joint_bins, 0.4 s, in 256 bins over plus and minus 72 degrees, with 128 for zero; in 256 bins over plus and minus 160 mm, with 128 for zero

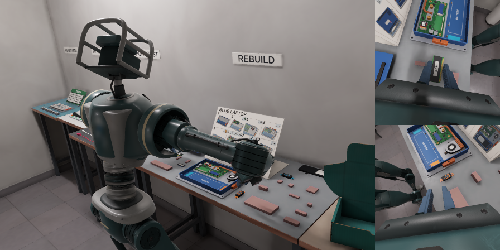R joints 39 88 -70 117 -64 41 -70, 346 -281 111, 17 62 -76, 97 -26 0, 23. L joints 33 56 -45 94 -84 71 -71, 434 229 81, -1 -61 -79, -100 1 0, 27. Torso joints 450. Base. Camera -559 -1038 811, 61 71 -34, 73 -68 -11

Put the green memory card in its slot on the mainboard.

128 128 128 128 128 128 128 54 138 105 117 130 108 125 153 43 128 128 128 128
